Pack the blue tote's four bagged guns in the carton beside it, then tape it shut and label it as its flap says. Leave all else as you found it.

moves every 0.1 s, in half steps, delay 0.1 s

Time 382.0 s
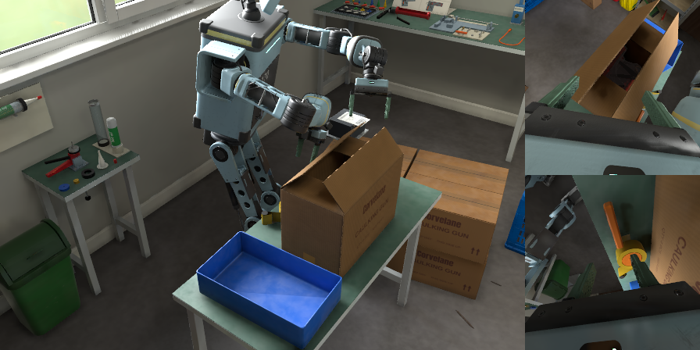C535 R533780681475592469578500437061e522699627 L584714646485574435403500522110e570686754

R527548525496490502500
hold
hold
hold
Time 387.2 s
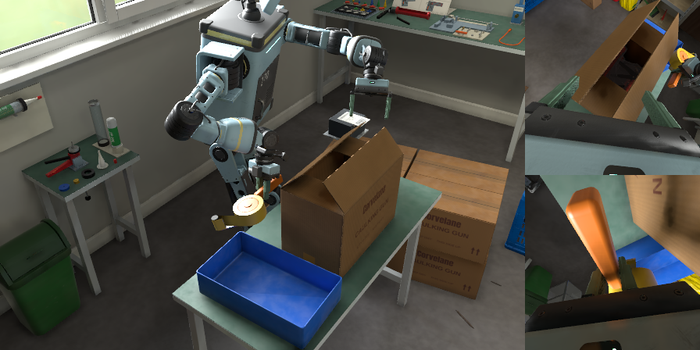C535 R489774611493595471570485431022e429687601 L584714646485574435403500522110e570686754

R477450427499518476500e401502561
R489450438499520472500e426504553
R502452448499520470500e446508545
R508450456499520470500e458508538
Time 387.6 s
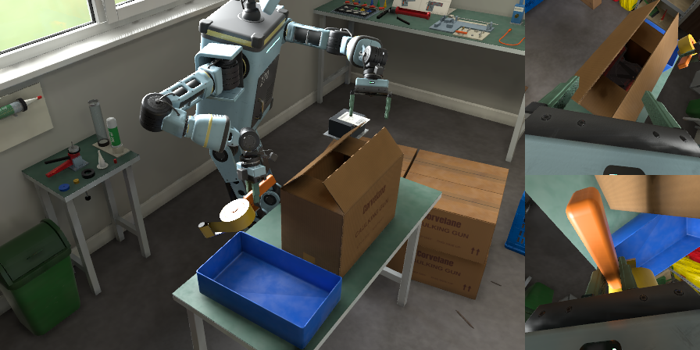C535 R483764595506596472557474422022e407686614 L584715646485574435403500522110e570686754

R512452463499520472500e469512529
R517454467499522472500e477516525
R521454471501520470500
R521456473501520470500
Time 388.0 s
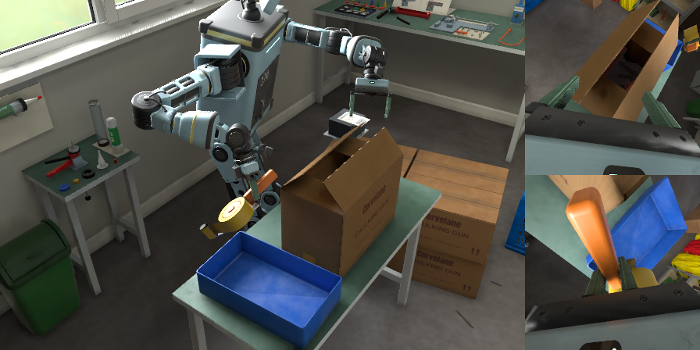C535 R486754587524593471536463414022e399689621 L584714646485574435403500522110e570686754

R523454475499520470500
R523456475499520472500
R523456477501520472500e494524510
R523454477501520470500
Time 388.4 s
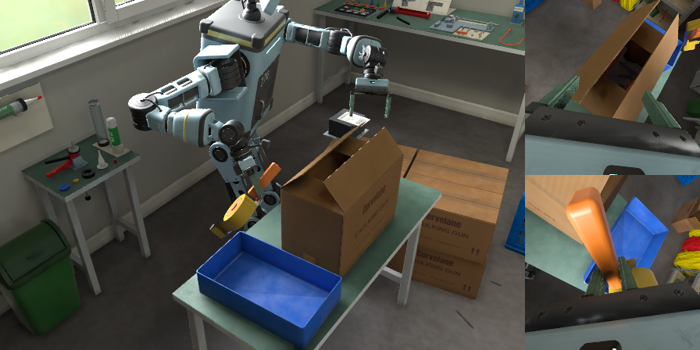C535 R491745581540586467514459410022e396692625 L584714646485574435403500522110e570686754

R521454475501520470500
R521454475501520470500 L500508500
R521454475501520470500 L502546498
R521456475501520472500 L504588496500500500478
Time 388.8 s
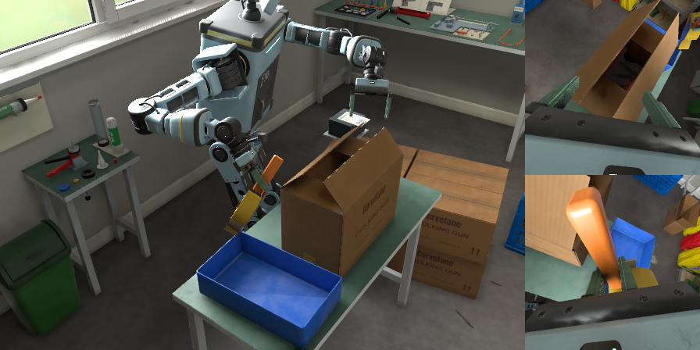C535 R496736576553575462490460409022e395697627 L584715646485574435403500522110e570686754

R523456475501520472500e508530500 L506608496
R523454475501520470500 L504604496
R521454475501520470500 L502590498
R521456473501520470500 L500574500
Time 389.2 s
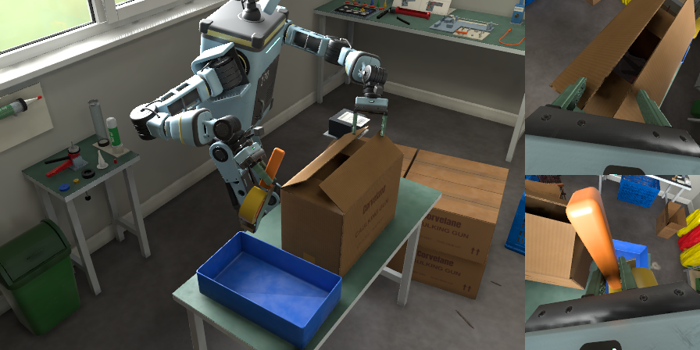C535 R501726570563563454468467411022e397703627 L585735645485574434403500522088e568697754

R523458471503518470500 L500552502
R525462469507518472500 L498540502
R529466467511518471500 L498526502
R530474465513514471500e527522481
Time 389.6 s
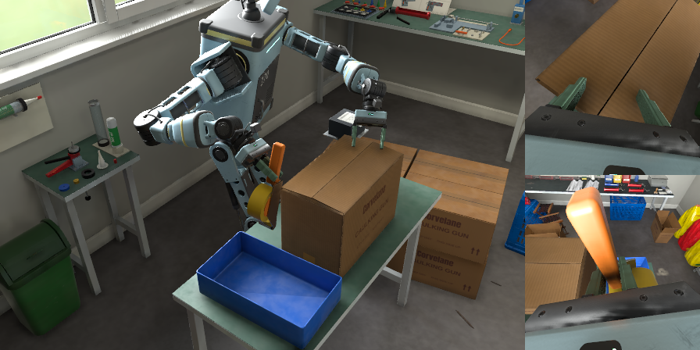C535 R506718564568549446449479417022e400707625 L585745644485574434403500522087e567703753

R534488458517510473500e533514474
R538500458523506475500e535504472
R543506470523502481500
R541508486519500485500
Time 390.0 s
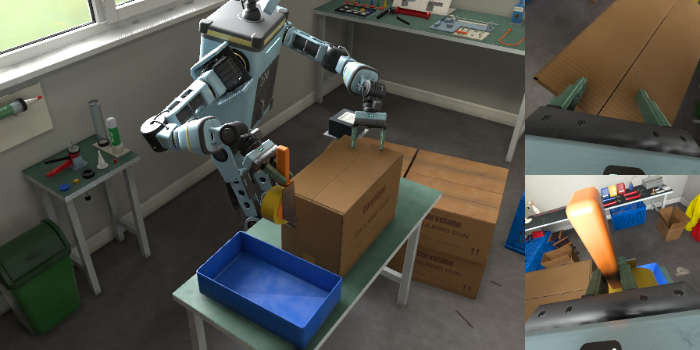C535 R514715555573542447440502420022e407710620 L585746644485574434402500522087e567703753

R537504510510500492500
R529500529
R517496525500500500500
R506498510
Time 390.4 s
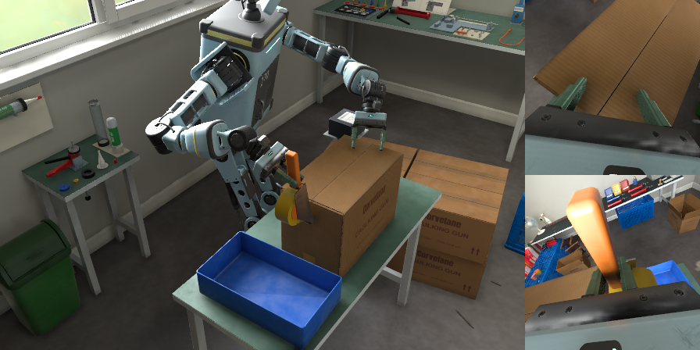C535 R522716556576542450441514421022e411709616 L585746644485574434402500522087e567703753

hold
L498508502
hold
R510496502 L498512502
R518492503502500498500 L498516502
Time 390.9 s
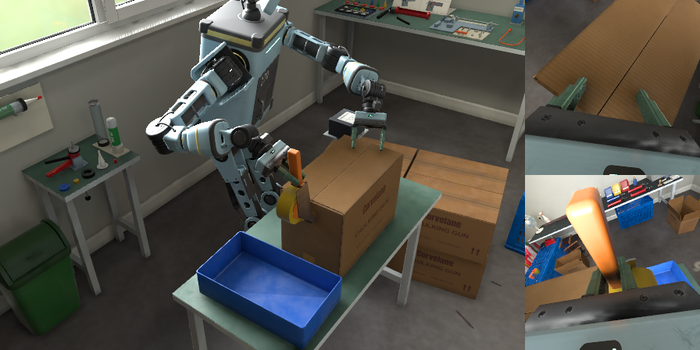C535 R522716557575542450440512421022e411709615 L585746644485574434402500522087e567703753

R518472507500500500500
R517452513500500500500e515494487
R513438515500500500500
R513436515500500498500
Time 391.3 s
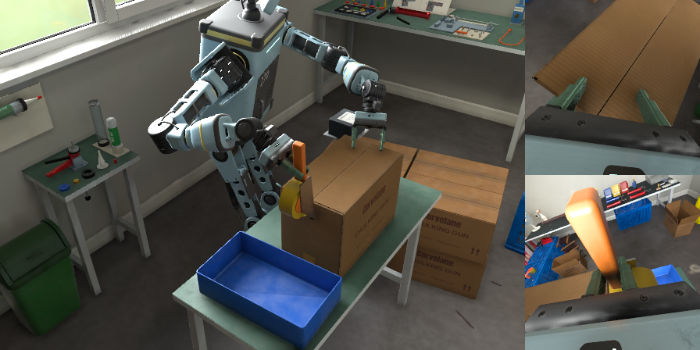C535 R525710558574543448440507421022e414707613 L585746644485573434402500522087e567703753

R513440517496500500500
R515444521494498502500
R519446523492498504500
R519452523490500508500
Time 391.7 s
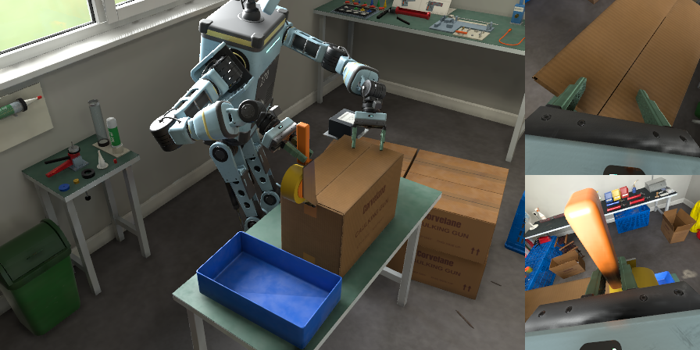C535 R528698562573542446440501420022e417703609 L585746644485573434402500522087e567703753

R521462527486500511500
R523472531484500511500e525480483
R528486535482500511500e527478483
R532496539482500511500e527476483 Le496502498
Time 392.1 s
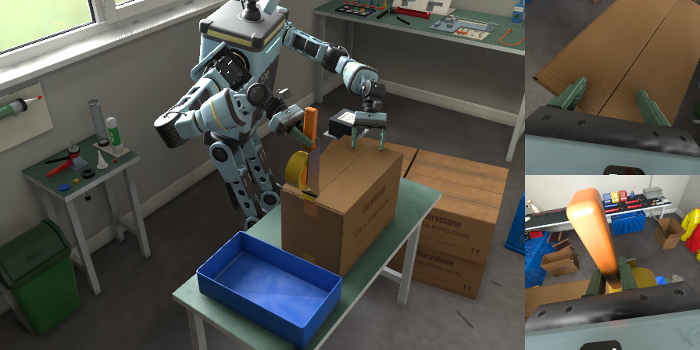C535 R532691568569542442440489421022e422697605 L585746644485573434402500522087e567703753

R530508537484500511500
R523512531486500509500
R519526525488500511500
R517522521488500509500
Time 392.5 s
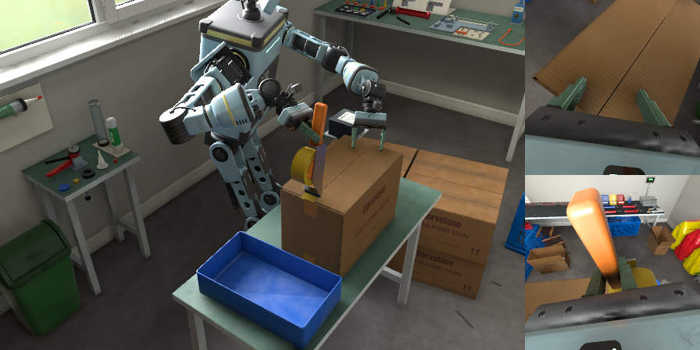C535 R538693575566541437441476423022e427692602 L585746644485573434402500522087e566703753

R511514514
hold
hold
R500498498498500502500
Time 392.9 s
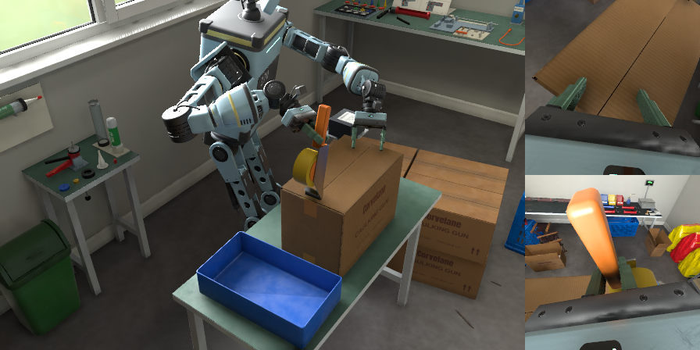C535 R540696578565540436442472424022e429690601 L585746644485573434402500522087e567703753

hold
R502500500
R504506504498500502500
R504510506496500502500
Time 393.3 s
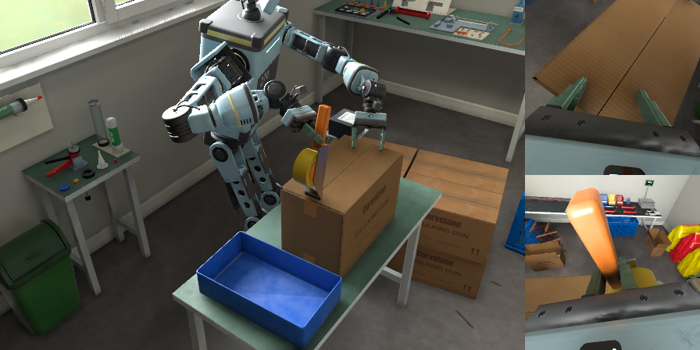C535 R540696578565540435442471424022e430690601 L585746644485573434402500522087e567703753

R504508504
hold
hold
hold
R519508521500500502500
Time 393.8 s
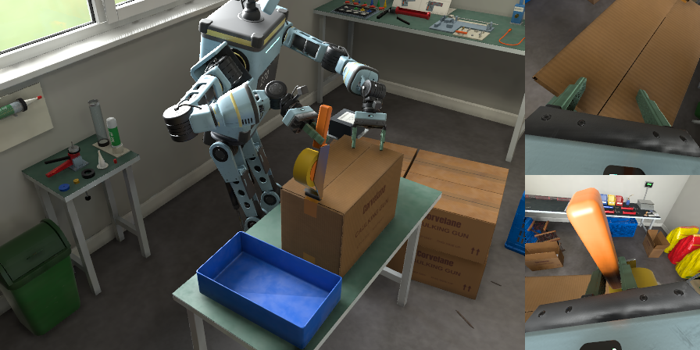C535 R541696579565540435443469424022e430689601 L585746644485573433402500522087e566703753

R540512546498500502500
R553512564496500504500
R557514569496500504500
R559514573498500504500
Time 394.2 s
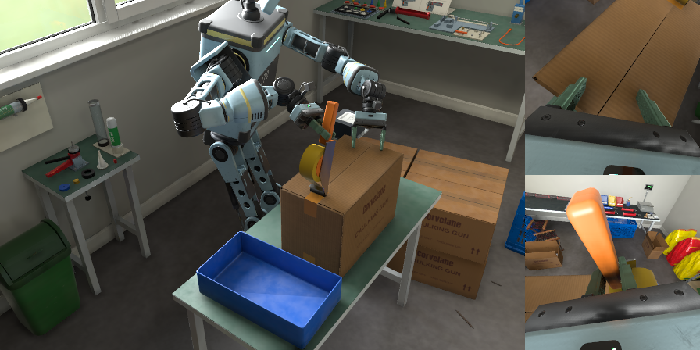C535 R547697587564539433443465426022e440683598 L585746644485573433402500522087e566703753

R560514577500500504500e604436495
R562514579500500502500e610438505
R562514579500500502500e613444515
R562514579498500502500e617456525
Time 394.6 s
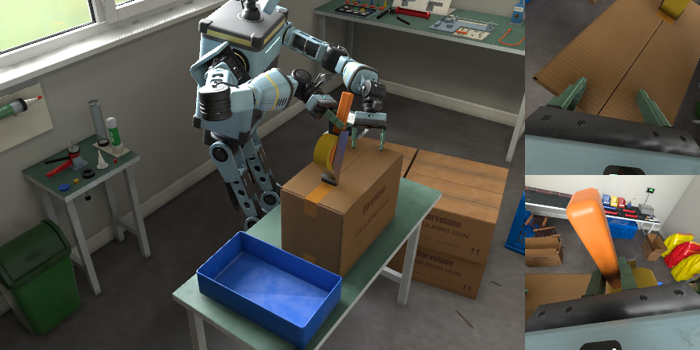C535 R560697603562538431445460427022e462669597 L585746644485573433402500522087e566703753

R557514573500500502500e605466529
R536514546e565484521
R515512515e520496507
hold
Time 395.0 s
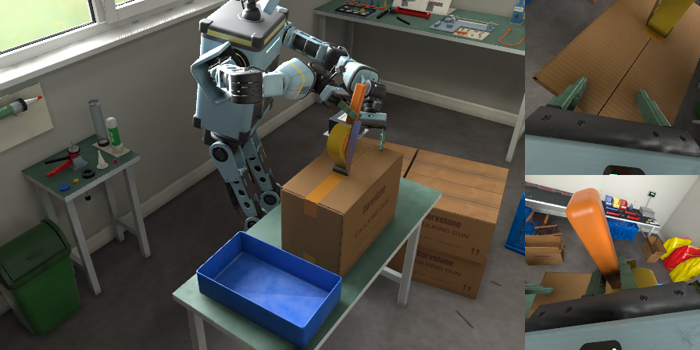C535 R571698618561537430446455429022e484661602 L585746644485573433402500522087e566703753

hold
R519512523502500500500 L505476524
R540514548500500502500 L512438547
R551512562500500502500 L523408561500498500500
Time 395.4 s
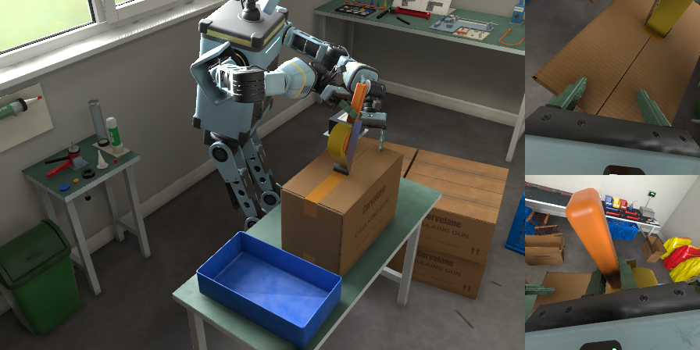C535 R572698619561537430446455429022e487660603 L585745646484574435403499522088e568703755

R551512564500500502500e576486545 L523414567500498504489
R551514566498500504500e581488554 L528440577501494514500
R553516570496500506500e583494562 L532468589501488520500
R558518575494500506500e583500568 L539496598499486526500
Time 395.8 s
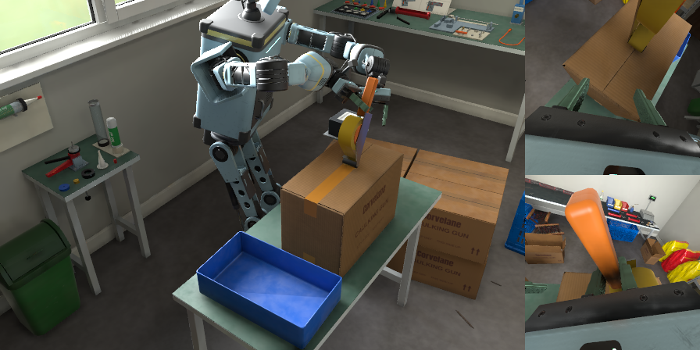C535 R583699633560536428447450431022e504657614 L590728661484573434402496520077e577696770

R560518577494500506500e577504571 L541510598499484530500
R558518575496500506500e570504575 L541518598499484530500
R557516573498500504500e560490585 L538514596499482530500
R555518572496498506500e554494588 L538518596499482530500
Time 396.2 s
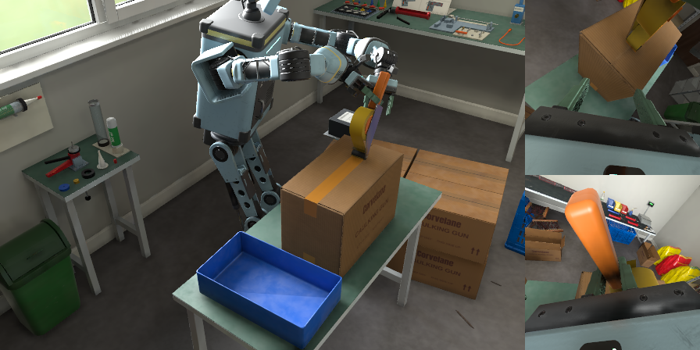C535 R595701649558534426450442435022e521656630 L599728682478569432403476508077e581701789

R551522570492498508500e550510582 L538520596499484530500
R549524566490500508500e548522580 L540520596499484530500
R549526562490500508500e542526578 L540518596499482530500
R547524560492500508500 L540516596499482528500
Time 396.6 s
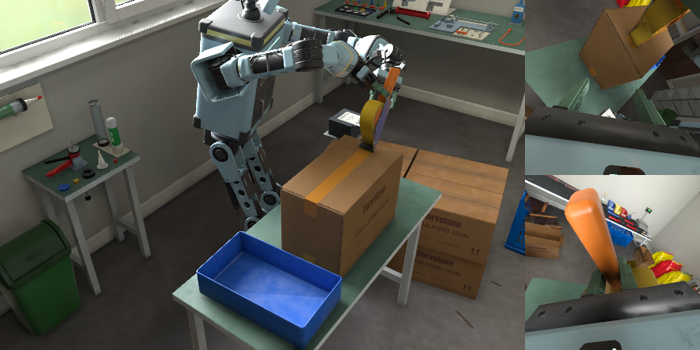C535 R606703664556531423455434441022e532656649 L607732703472563428411455495077e579705806

R545522560494500506500 L540514596499482528500
R541520554496500504500 L540518596499484530500
R536520546496498504500 L540518596499484530500
R534518540498498504500 L540518596499482530500
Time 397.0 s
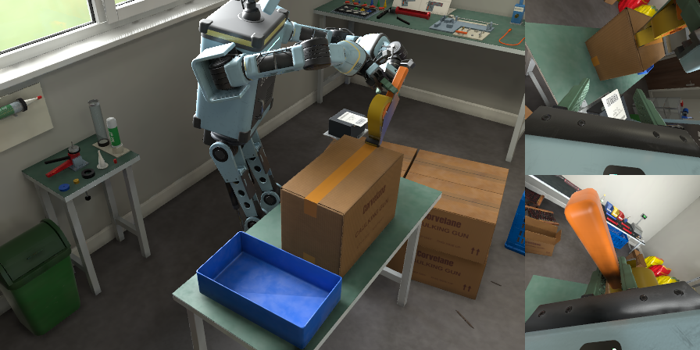C535 R615707676553527420459425448022e539662666 L616735724469556423424437484077e576708818

R530516535498500502500 L536514590499484528500
R511512512 L521510555501490516500
R489524488496500502500 L507504518
R485534479
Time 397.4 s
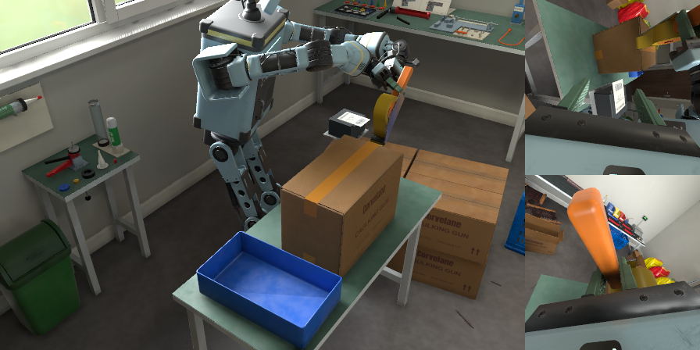C535 R621710683553527420461424448022e541668674 L623737742468550420439424477077e574709825

R491544486
R498548498 L500504500
R498544498
R487520487506500498500
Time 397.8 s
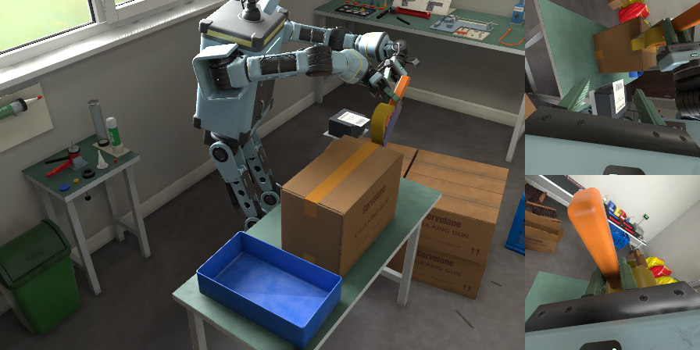C535 R619719680553527420460424448022e542672672 L623737742468551420439424476077e574709825

R479492471516500489500
R474474463521500485500
R472474465519502485500
R481482479510502492500
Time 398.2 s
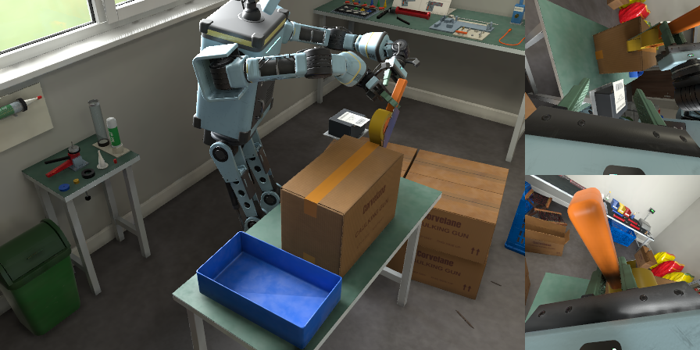C535 R615720676557532424455435439022e540669663 L623737742468551420439424477077e574709825

hold
hold
hold
hold
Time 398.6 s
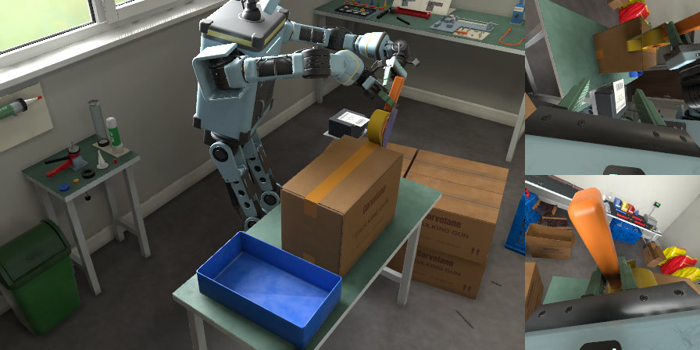C535 R613718673558534426451441435022e538667657 L623738742468551420439424476077e574709825

R498498496
L498500500
L498500498
hold
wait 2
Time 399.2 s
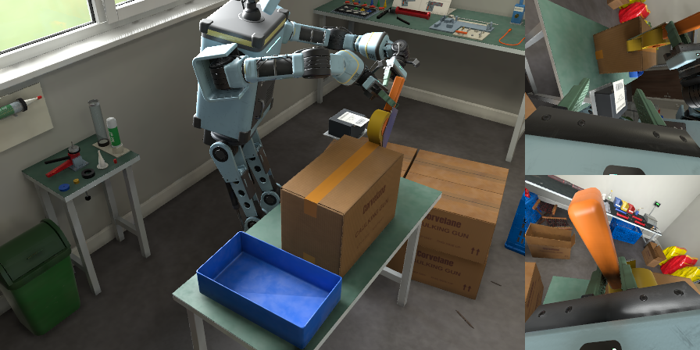C535 R613717673558534426451442435022e538667657 L623737742468551420439424476077e574709825

R513494517
R524488539
R515478557496500504500
R493470560494500504500
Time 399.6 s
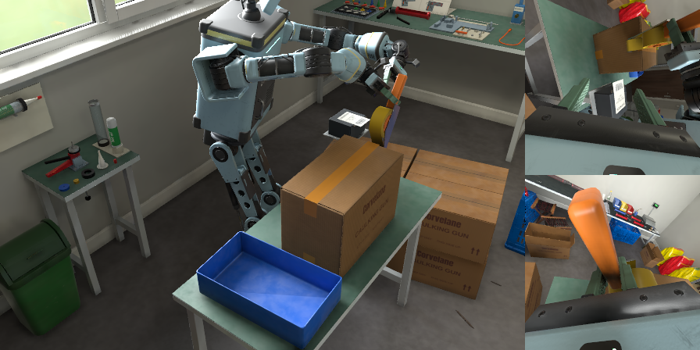C535 R616716678557534425452440436022e540668662 L623737741468551420439424476077e574709825

R471460557492500504500
R458460552492498504500 L498500500
R471472531
hold
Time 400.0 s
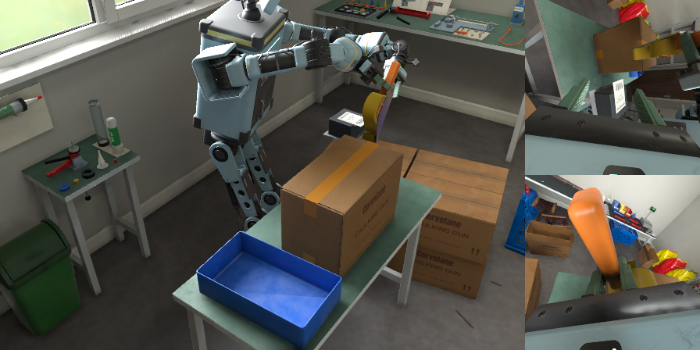C535 R610708690557532424454436439022e540664670 L623737742468551420439424477077e574709825

R500500500
hold
R502492498
R515466483492500506500
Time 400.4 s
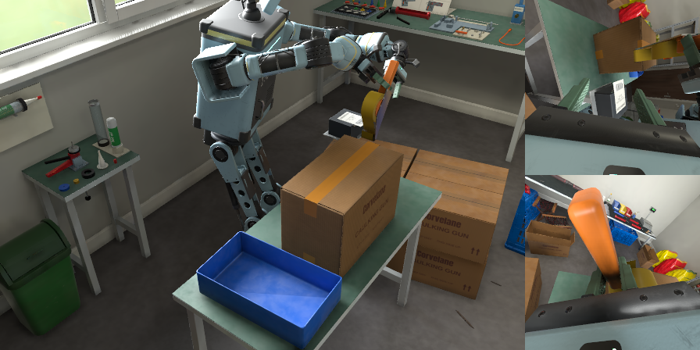C535 R610708690557532424454436439022e540664670 L623738742468551420439424476077e574709825

R526444463486500509500
R513456435490500506500
R488482416
R474502417e479480427
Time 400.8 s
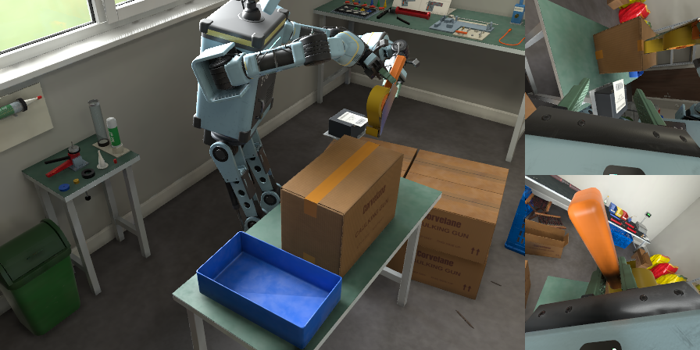C535 R613700680555530422457431442022e538659667 L623738742468551420439424476077e574709825

R473512433e481488441
R476522455e486498459
R483526473500502500500e493506474
R498522498498500502500
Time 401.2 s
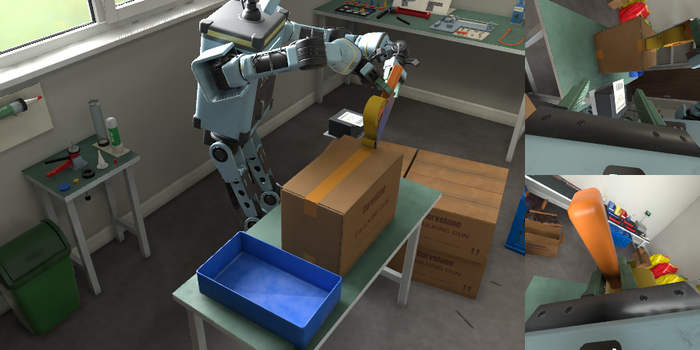C535 R608703667556530423457431442022e534657653 L623737742468551420439424476077e574709825

R515522521494500504500 L498502500500500502500
R528520539496500504500
R534518546500500502500
R534516546500500502500 L502500500
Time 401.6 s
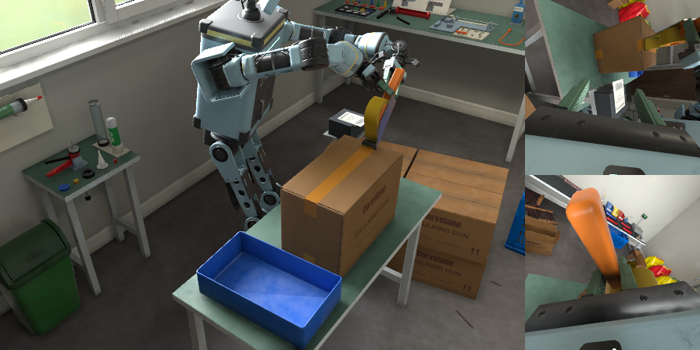C535 R611706672554528421460426447022e537660658 L623738742468550420440424476077e574709825

R530516545500500502500
R530514543500500502500
R528516539500498502500
R511520516
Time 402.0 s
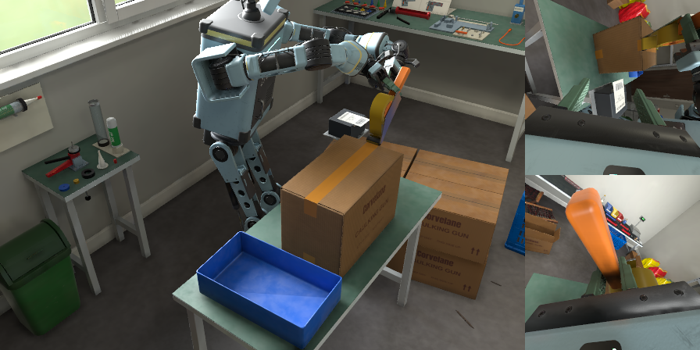C535 R618709681553527420462423449022e540665670 L623738742468550420440424476077e574709825

R492518490
R487526485
R489532488
R494536492
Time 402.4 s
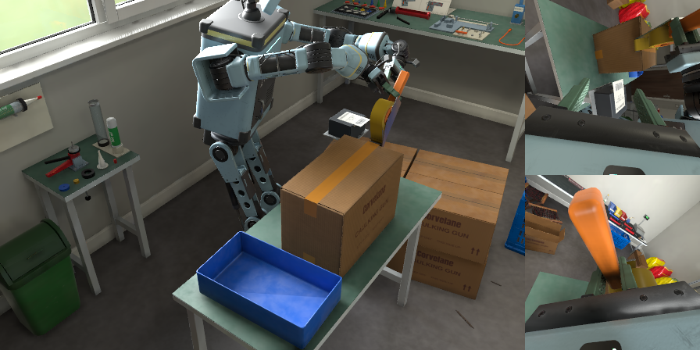C535 R617714680554528421461425446022e541668670 L623737742468550420439424476077e574709825

R498538494
R498540496
R496536496
R496522496
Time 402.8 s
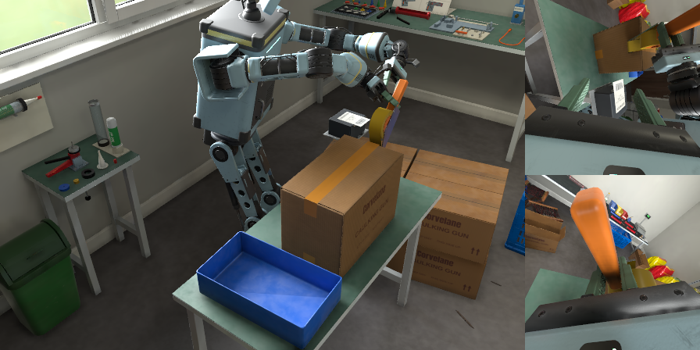C535 R617723680555528421461425446022e542672670 L623738742468550420440424476077e574709825

R498506496
hold
hold
R487486483504502498500
R477474469514502489500
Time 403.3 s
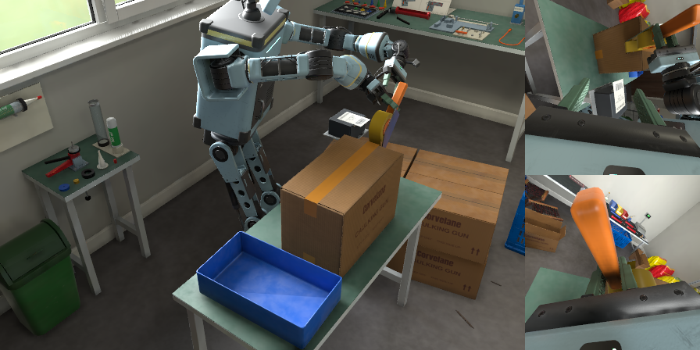C535 R617725680554528421461425446022e542674671 L623738742468550420440424476077e574709825

R472464461517502485500
R472468465517502487500
R481480475508502494500
hold
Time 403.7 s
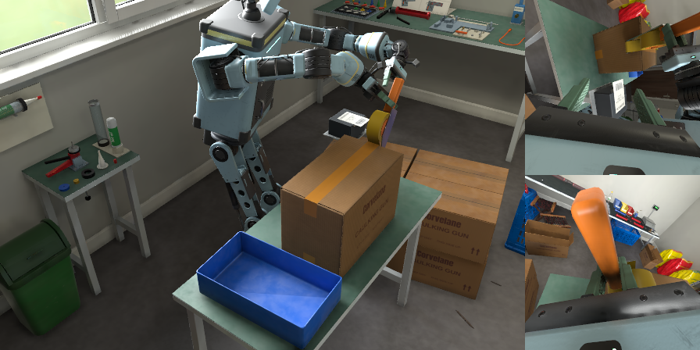C535 R613718674558533426453440435022e539668658 L623737742468550420439424477077e574709825

hold
R498502494
R511496512
R522488533
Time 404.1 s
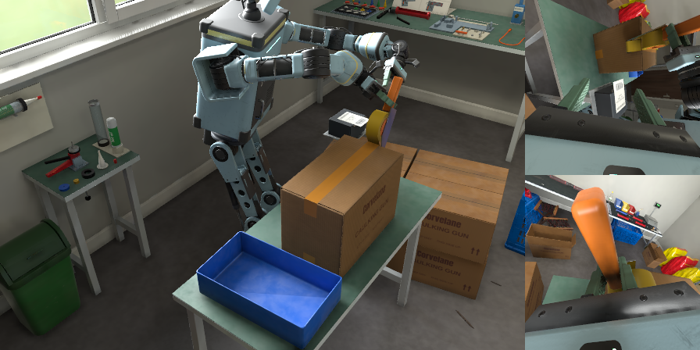C535 R612718674559534427452441435022e538667656 L623738742468550420440424476077e574709825

R514476553496500504500
R495466562496500504500
R473458561494500504500
R462458554492500504500
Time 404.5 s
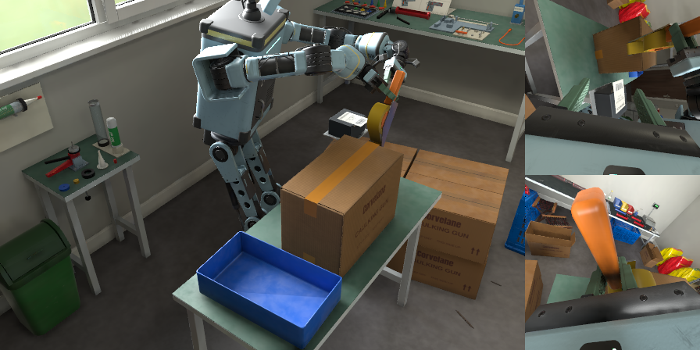C535 R614714683557534425453439437022e540667665 L623738742468550420440424476077e574709825

R473472533
hold
R500498500
hold
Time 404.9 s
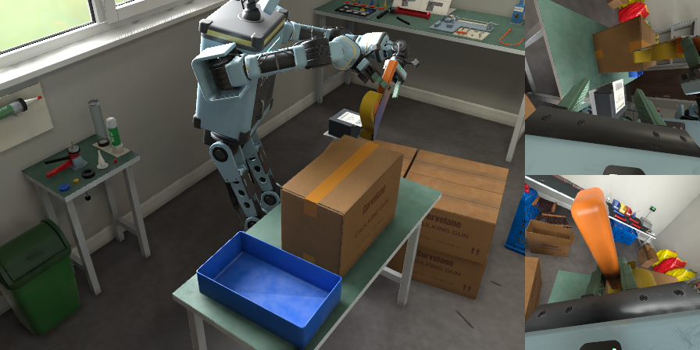C535 R609708690556533424454436438022e540663670 L623738742468550420440424476077e574709825

R500492502496498502500
R503462516494498508500
R501438532493496514500
R484456535497490524500e487454517
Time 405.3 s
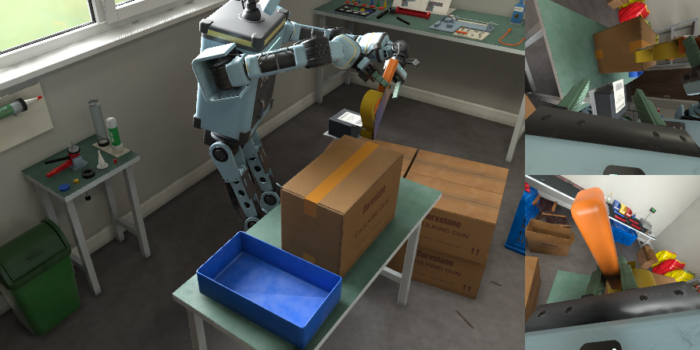C535 R610705691556533424456434439022e540662671 L623738741468550420440424476077e574709825

R461492528501486532500e482450501
R449514518504486534500e480450493
R445522515506486534500e483462487
R443528515506486536500e487474483
